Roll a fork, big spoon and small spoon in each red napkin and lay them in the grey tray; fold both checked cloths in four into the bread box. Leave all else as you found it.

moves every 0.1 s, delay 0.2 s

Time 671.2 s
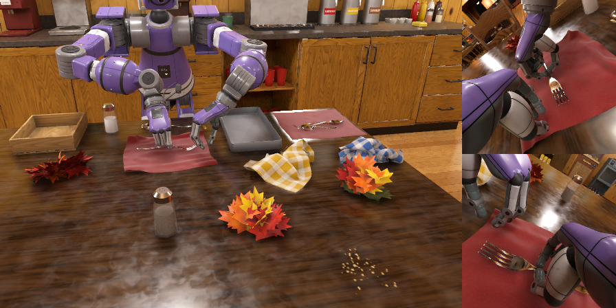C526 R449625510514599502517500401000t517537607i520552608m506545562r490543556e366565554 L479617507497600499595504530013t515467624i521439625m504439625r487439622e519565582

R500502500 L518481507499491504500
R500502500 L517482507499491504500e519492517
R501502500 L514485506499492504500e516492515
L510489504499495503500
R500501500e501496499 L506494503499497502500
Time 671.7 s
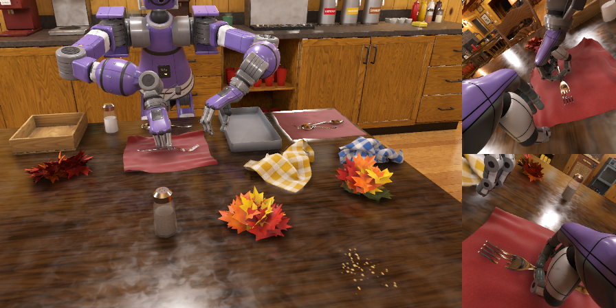C526 R449626510514599502517500401000t517537607i520552608m506545562r490543556e366566554 L487608510491599495589511544031t515476624i521431625m504430625r487430622e531561591

Re501496499 L503497501
hold
hold
Rt501506496i500496498
Rt501502499i500499499 L500500500
Rt500499500i500501500
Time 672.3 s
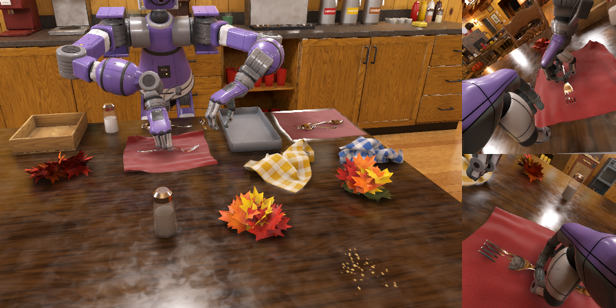C526 R449627510514599502517500401000t517537607i520552608m506545562r490543556e367565554 L490605511488599493586514549031t515477624i521431625m504430625r487430622e534560595

Rt500498500i500501500
Rt500497500i500502500
Rt500497500i500503500
Rt500494501i500507500m500499502r500499501
Rt500494501i499509500m500499506r500498505
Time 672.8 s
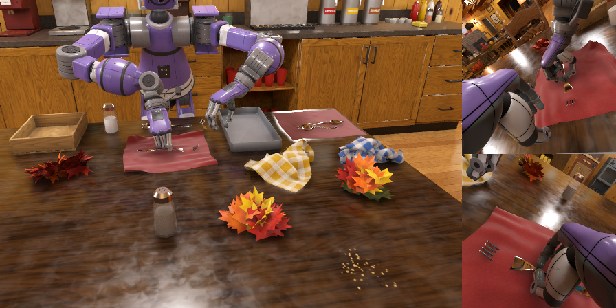C526 R449627510514599502517500401000t517535607i519554608m506545562r490543556e367565554 L490605511488599493586514549031t515477624i521431625m504430625r487430622e534560595

Rt500497500r500497507
Rm500500506r500498506
Rm500500506r500499505
Ri499500499
Rm500500503
